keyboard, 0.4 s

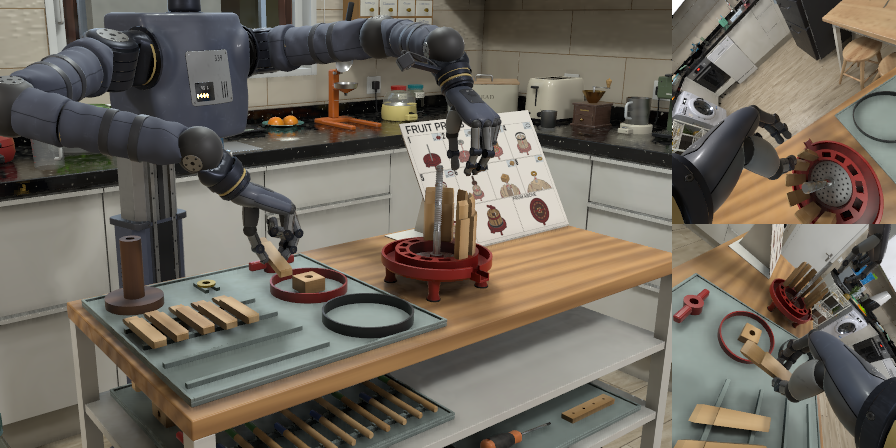R -103 389 1211, 10 99 -1, 89 -9 44, 17, tips 15 29 124, 24 61 125, 7 61 125, -10 40 58, -21 40 53. L 225 259 1315, -7 100 1, -55 -5 84, 26, tips 15 -26 124, 24 -67 125, 6 -67 125, -10 -40 66, -21 -39 59. Base. Camera 499, 0 27 96, 100 0 0

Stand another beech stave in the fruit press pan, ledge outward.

R> d58 r62 w1 i23 e15 j3 x15 ring 0 1 -1 little 0 1 -1 L> a49 r48 s19 k7 e16 l9
